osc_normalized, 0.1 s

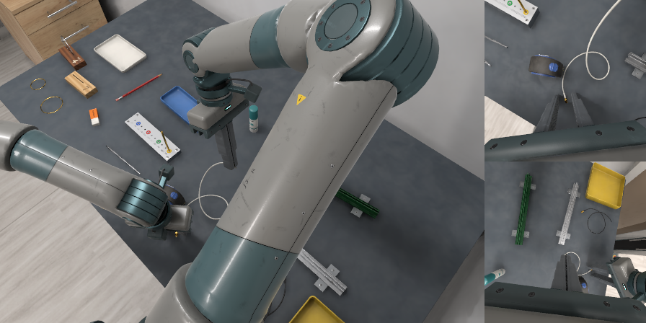R 463 -362 170, -30 -5 -95, -66 73 17, 1. L 387 -204 21, 17 -4 -98, -27 -96 0, 32. Camera 46 -344 848, 52 -6 -85, -17 -99 -4

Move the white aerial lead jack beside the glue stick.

[-0.005, -0.003, 0.004, 0.000, 0.000, 0.000, 0.99, 0.004, -0.001, -0.007, 0.000, 0.000, 0.000, 0.50]
